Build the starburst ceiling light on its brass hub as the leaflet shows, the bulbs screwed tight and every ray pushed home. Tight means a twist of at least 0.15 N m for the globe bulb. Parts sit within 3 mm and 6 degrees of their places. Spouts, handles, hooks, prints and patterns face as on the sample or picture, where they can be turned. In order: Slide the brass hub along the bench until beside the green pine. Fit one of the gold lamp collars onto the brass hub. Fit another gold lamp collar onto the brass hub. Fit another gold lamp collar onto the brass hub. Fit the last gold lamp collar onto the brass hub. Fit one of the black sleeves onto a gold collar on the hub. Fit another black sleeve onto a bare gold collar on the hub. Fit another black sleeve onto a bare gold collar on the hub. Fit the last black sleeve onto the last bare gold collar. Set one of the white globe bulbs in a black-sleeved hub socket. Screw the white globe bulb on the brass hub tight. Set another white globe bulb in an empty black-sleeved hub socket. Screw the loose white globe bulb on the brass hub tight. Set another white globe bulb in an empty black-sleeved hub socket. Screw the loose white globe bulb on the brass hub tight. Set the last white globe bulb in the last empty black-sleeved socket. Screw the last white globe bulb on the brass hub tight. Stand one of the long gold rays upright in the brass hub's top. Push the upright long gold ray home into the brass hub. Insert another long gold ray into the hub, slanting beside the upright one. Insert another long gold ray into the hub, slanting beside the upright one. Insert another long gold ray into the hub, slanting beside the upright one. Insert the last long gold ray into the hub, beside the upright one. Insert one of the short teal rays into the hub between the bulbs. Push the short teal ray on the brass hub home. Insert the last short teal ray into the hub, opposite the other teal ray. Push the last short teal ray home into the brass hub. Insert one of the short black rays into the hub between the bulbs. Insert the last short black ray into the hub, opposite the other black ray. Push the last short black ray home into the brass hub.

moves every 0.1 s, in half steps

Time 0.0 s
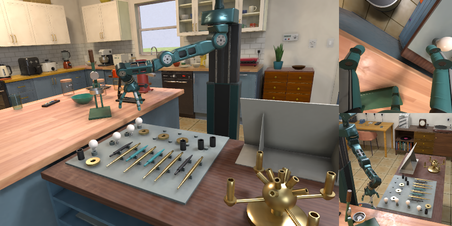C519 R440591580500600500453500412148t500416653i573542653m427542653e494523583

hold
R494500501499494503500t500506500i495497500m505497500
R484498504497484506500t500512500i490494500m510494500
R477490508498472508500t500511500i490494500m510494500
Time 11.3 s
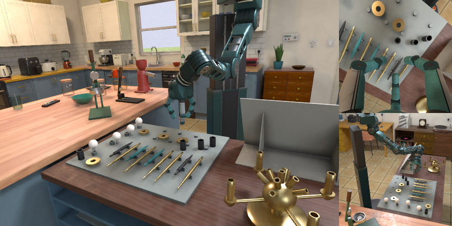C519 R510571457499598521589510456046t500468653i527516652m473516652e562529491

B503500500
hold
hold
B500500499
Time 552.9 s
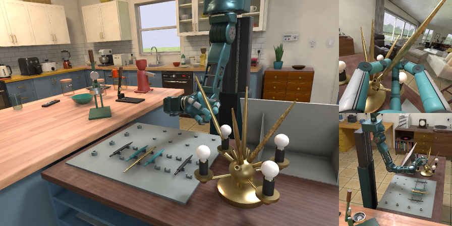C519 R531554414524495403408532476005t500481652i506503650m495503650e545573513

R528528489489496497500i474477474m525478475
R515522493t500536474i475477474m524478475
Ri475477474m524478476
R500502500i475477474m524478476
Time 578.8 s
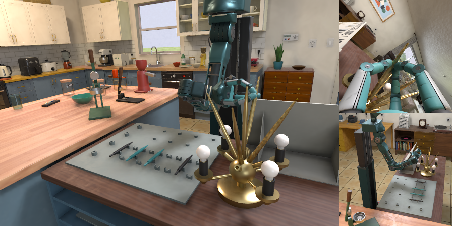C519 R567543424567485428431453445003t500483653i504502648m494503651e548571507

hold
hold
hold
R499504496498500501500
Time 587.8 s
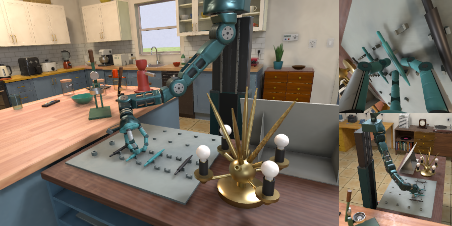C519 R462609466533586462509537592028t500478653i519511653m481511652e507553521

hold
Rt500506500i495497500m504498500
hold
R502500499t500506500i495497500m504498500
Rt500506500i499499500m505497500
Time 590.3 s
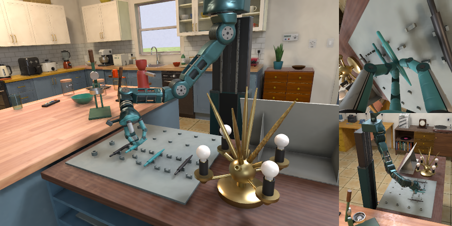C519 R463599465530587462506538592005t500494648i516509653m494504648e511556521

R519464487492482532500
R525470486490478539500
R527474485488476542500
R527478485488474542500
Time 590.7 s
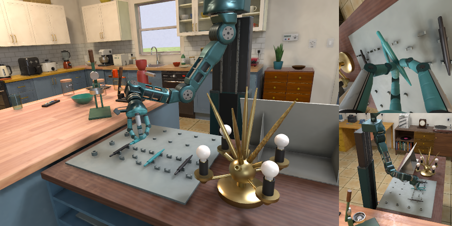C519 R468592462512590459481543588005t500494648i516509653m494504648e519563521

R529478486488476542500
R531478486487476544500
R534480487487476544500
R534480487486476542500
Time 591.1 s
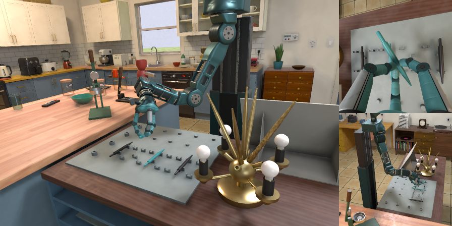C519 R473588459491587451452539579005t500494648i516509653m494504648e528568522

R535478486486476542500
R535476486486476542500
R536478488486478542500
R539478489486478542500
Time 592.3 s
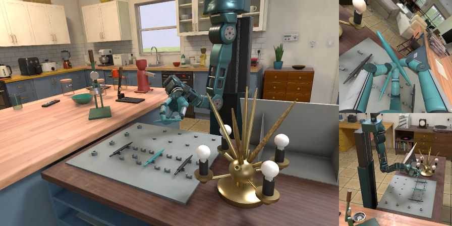C519 R496571450460539417408483536005t500494648i516509653m494504648e555578531

R541474489486476542500
R541474489485478545500
R542476488485478545500
R544476488486476542500
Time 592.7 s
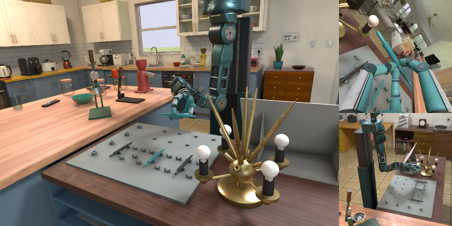C519 R504566448465520409412461526005t500494648i516509653m494504648e560579533

R544474488486476542500
R546474487486476542500
R546476487486476542500
R546476487485476543500
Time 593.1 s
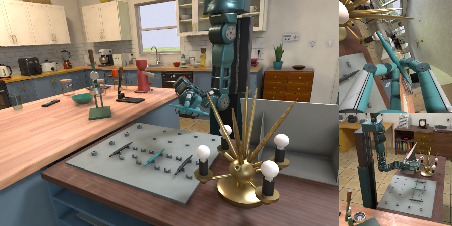C519 R515560445480500402426434515005t500494648i516509653m494504648e563579535

R548476486485476543500
R548478486485476543500
R548478484485476543500
R546480485484476541500
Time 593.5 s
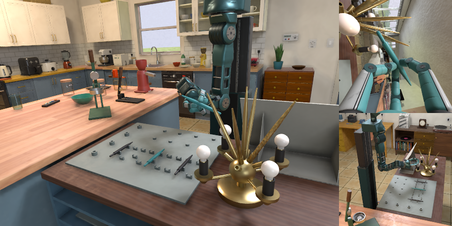C519 R526554442500485401448416513005t500494648i516509653m494504648e564579535

R546482485484476541500
R543484484484476541500
R541486484482476542500
R541492483482476542500
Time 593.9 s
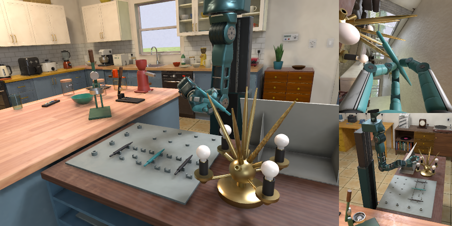C519 R536550438523476406473405517005t500494648i516509653m494504648e562579533

R538496481484476541500
R537498479485476543500
R535502478483478544500
R533506479483478544500
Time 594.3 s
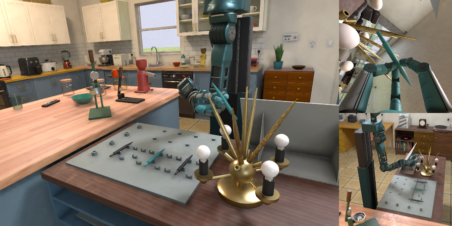C519 R545550434546476415499404527005t500494648i516509653m494504648e559579529

R531508479484478541500
R529512480484478541500
R527514481485478543500
R526516483483478544500
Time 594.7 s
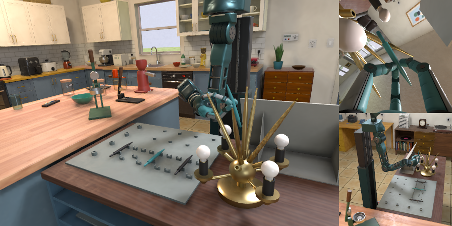C519 R552553430566484426523411540005t500494648i516509653m494504648e556578524

R525516486483478544500
R524518490483480544500
R523520493485480543500
R522520497482480542500
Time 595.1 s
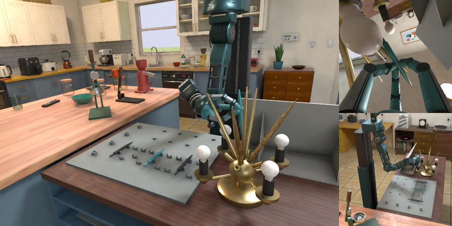C519 R557557428579498439541428555005t500494648i516509653m494504648e554576520

R521520501483480539500
R518518503486484534500
R511514503488488527500
R509512503490490520500
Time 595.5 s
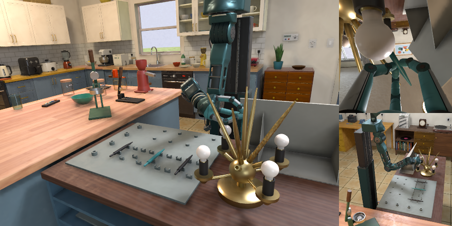C519 R561561429585513449550446568005t500494648i516509653m494504648e554576518

R509510503493492517500
R509508503495492516500
R509508501494492515500
R509508501492492515500
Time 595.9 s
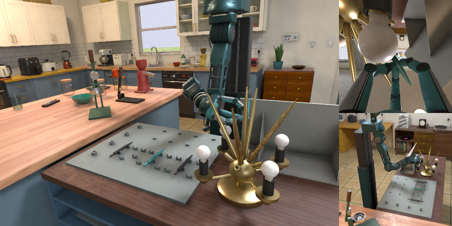C519 R563564429586521453551456574005t500494648i516509653m494504648e554576517

R509508501492494515500
R509508501492494515500
R509510501492492515500
R511510501495492516500
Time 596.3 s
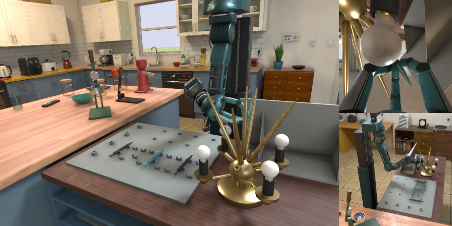C519 R565566430585528456552466579005t500494648i516509653m494504648e555576518

R510510499495492516500
R512508498494492515500
R512510498492492515500
R511510496492492515500
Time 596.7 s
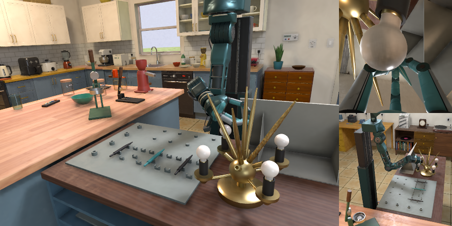C519 R567568430584536460550475583005t500494648i516509653m494504648e556576517

R511508496492492515500
R513508496495492516500
R513510496495492516500
R515510495494492515500
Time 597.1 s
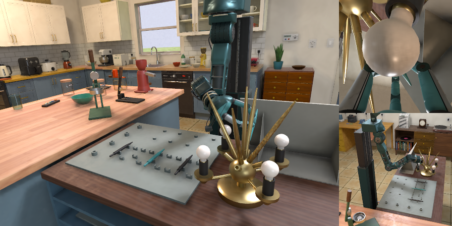C519 R570570429582544463547485587005t500494648i516509653m494504648e557576516

R513508496494494513500
R510504497
hold
R500500500500500500500
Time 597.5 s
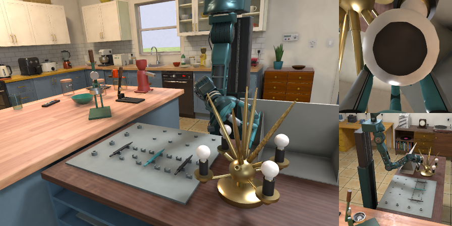C519 R572572428580548464546490588005t500494648i516509653m494504648e557576516

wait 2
R497500499
R497502497
R497504497500498500500
R496504495
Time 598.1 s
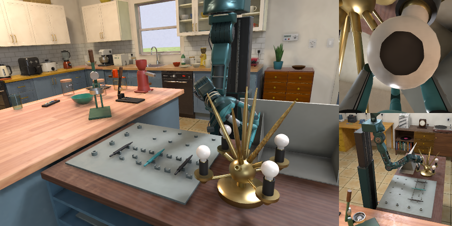C519 R571572428580548464545490589005t500494648i516509653m494504648e557576515

R496504495
R496504493
R496506493
R494506494
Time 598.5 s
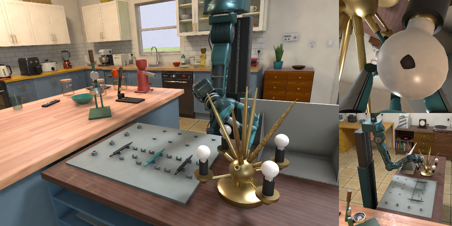C519 R571573426580548465545490589005t500494648i516509653m494504648e557576514

R494506494
R494506494
hold
hold
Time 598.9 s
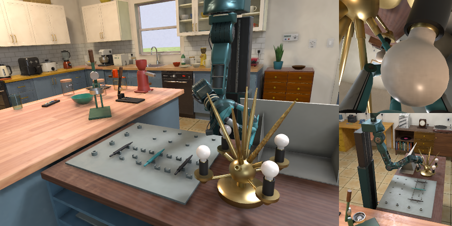C519 R570574426581548465545490589005t500494648i516509653m494504647e556575514

hold
R496504493
R492508490
R492508490
R492508490
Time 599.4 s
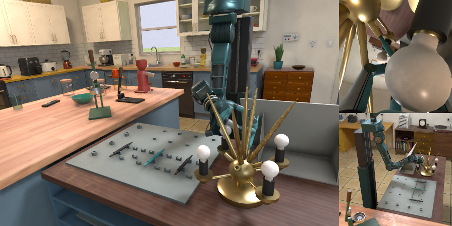C519 R569575425581548465545490589005t500494648i516509653m494504647e556575513

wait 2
R496504495
hold
Rt500521484i460477464m527484474
R497502499t500514491i467481475m520489484
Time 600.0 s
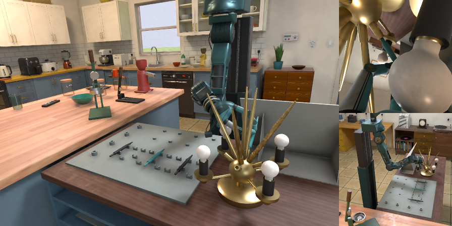C519 R569575424581548465545490589005t500494648i516509653m494504647e556575513

R500500500500500500500t500497500i486492492m503498498
R500500500500498500500t500486504i501500499m489506504
R500500500t500484505i503502499m487508505
R501502502t500485504m486508505
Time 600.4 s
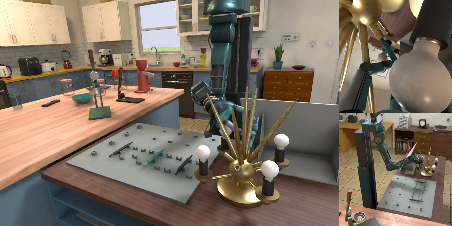C519 R569575424581548465544490589020t500482651i518510653m486508650e556575513

Rt500495502
Rm498501501
R501498502t500502500m501499500
R504496507
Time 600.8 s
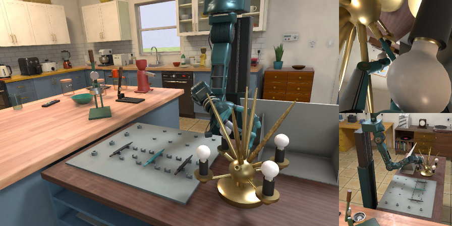C519 R569575425581548465544490589029t500477653i519511652m480512653e556575513

R508492512i499500500
R511488513
R511488513
R505492509
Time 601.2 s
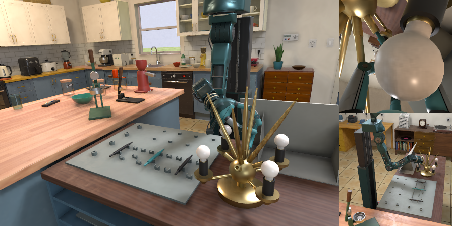C519 R571573427581548465544490589028t500478653i519511652m480511653e557576515

R501498504
hold
hold
Rt500506500i496498501m505497500
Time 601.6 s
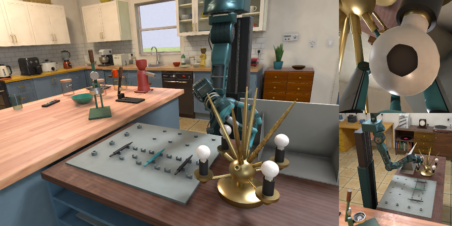C519 R571573428581548466544490589028t500478653i519511652m481511653e557576515

hold
Rt500506500i496498500m505497500
Rt500506499i499499499m505497499
R501500497t500507499m505497499
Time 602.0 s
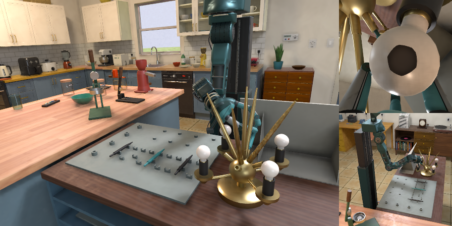C519 R571573428581548466544490589017t500484653i517510653m486508653e557576515

Rt500507499m505497500
R502498499t500506499m504498500
R502498499t500507499i498499499m504497500
R501498497t500507499m505497499
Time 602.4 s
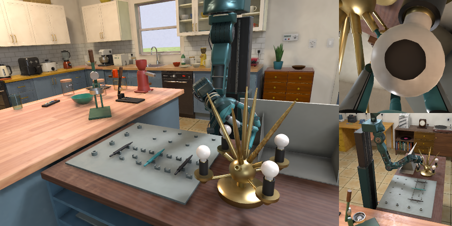C519 R571573427581548466544490589012t500490653i519511653m491505653e557576515

R501500497i498499499m505497500
R502500499t500508496i489494495m508495495
Rt500519487i473484483m523487481
Rt500530477i461477469m534480465
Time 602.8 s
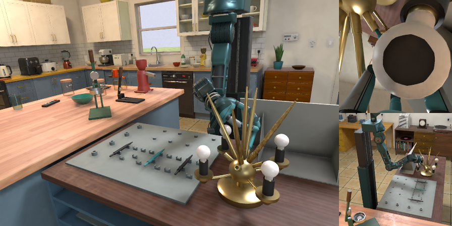C519 R572573427581548466544490589007t500493653i518510653m494503652e557576515

Rt500531475i459476465m536479462
Rm535480463
hold
R500500500
R497502497
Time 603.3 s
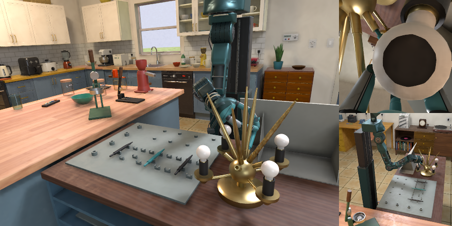C519 R572573427581548466544490589005t500494651i517510652m495503651e557576515

R495506491
R492510488501502502500
R489512485
R486512483
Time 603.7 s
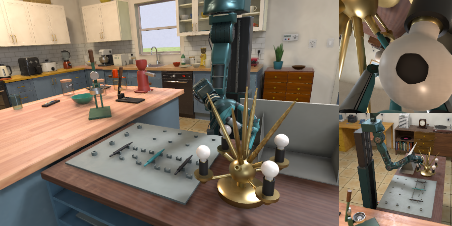C519 R571574426581548466544490589004t500494651i517510652m495503651e556575514

R486510483502502499500
hold
hold
hold
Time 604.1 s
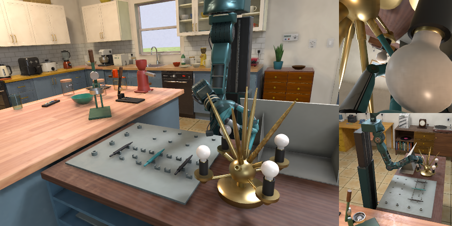C519 R570574425581548466544489589004t500494651i517510652m495503651e556575513

hold
R497504497t500526480i463479470m532482469
R500502500t500511491i476486485m516491486
R500502500500500500500t500491499i494497497m495503498
Rt500485502i502501500m486508502
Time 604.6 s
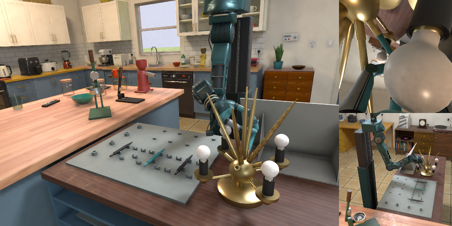C519 R570574425581548466544489589007t500492650i518510653m494504650e556575513

R498502501t500484503m485509503
Rt500488502m486508503
Rt500497500m496503501
R499500503t500501500m501500500
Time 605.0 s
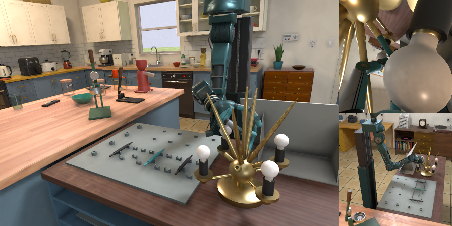C519 R570575425581548465545489589031t500476653i519511652m479512653e556575514

R490492509
R480482515
R466468524503506495500
R452462528506512487500
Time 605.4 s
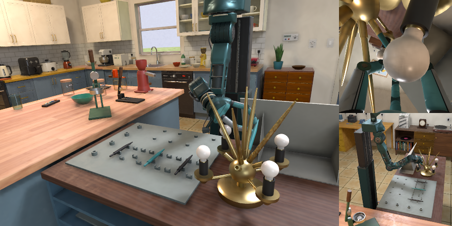C519 R566571428581547464546488588028t500478653i519511652m481511652e555575514

R443464525513524475500
R440470515518534465500
R444478510520540460500
R447484507520540458500
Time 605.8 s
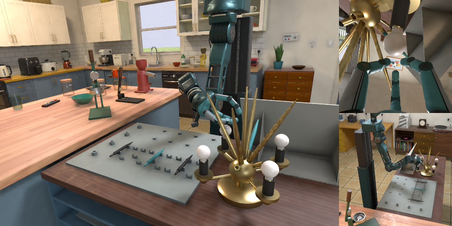C519 R554564431580533451559467573028t500478653i519511652m481511652e551575517

R449492506518542458500
R450496508519542460500
R453500511519542460500
R454504513519542460500
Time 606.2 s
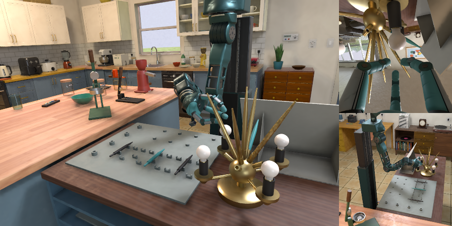C519 R543562433570518431564439548028t500478653i519511652m481511652e552577521

R454508515519544460500
R454510515519544460500
R454512515517544461500
R454516513517544461500
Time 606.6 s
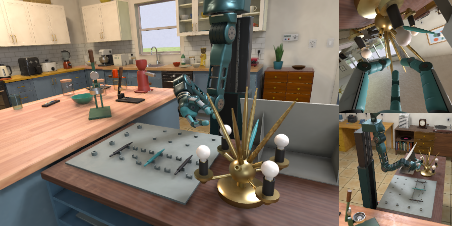C519 R532564435548511413553418519028t500478653i519511652m481511652e555578526

R454516513517544461500
R454516513515546462500
R454518513515546462500
R454518513515546462500
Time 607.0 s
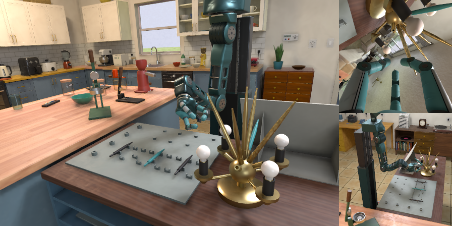C519 R522568438521512403530405495028t500478653i519511652m481511652e558579529

R454518513512546460500
R454520513512546460500
R456520512515546462500
R456518514515546462500
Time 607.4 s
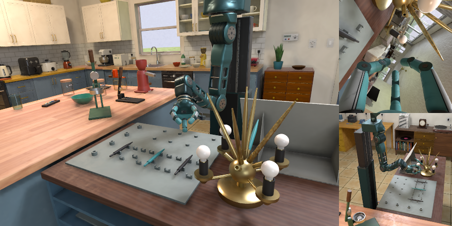C519 R511572441492520402497402481028t500478653i519511652m481511652e558579530

R458518514513546462500
R458520514513546462500
R460524513513548464500
R461528511512550465500
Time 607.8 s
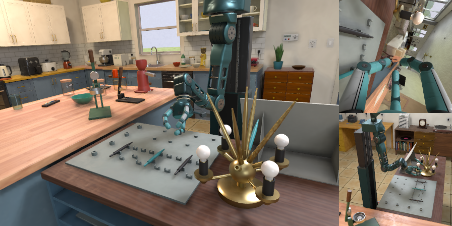C519 R502577444467534412464409478028t500478653i519511652m481511652e556578527

R463534508510552467500
R465538507509554470500
R466546505507554470500
R468550504505554471500
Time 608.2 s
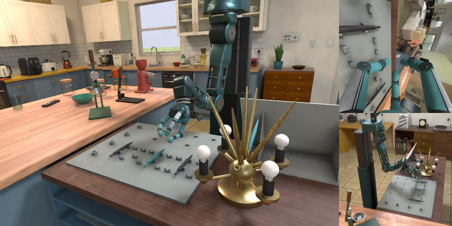C519 R493586446446550432438422492028t500478653i519511652m481511652e554577524

R470550504506554473500
R470548506508554472500
R472542505509554470500
R475534508513552468500
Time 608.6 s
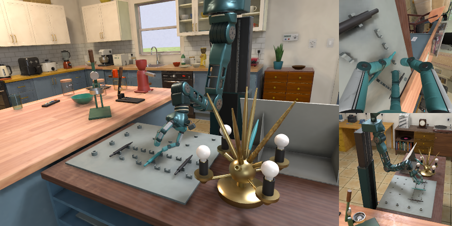C519 R487596448436565458425436516028t500478653i519511652m481511652e550576519

R477522514515550468500
R480510517519548467500
R483502520519544467500
R486500521520540470500
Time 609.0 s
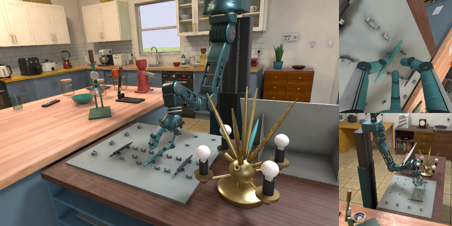C519 R483600452445583489420452536028t500478653i519511652m481511652e541570509

R489512518516530478500
R493520511510518486500
R498518507506508492500
hold
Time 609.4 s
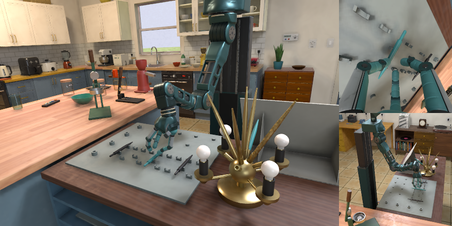C519 R481603455454589505421457545028t500478653i519511652m481511652e537567505

R500500500500500500500
hold
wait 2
R502508499
R503516501
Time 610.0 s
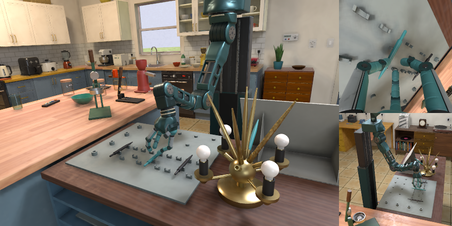C519 R481604455455589505421457545028t500478653i519511652m481511652e537567505

R501522502
R500526500
R500524500
R500518500
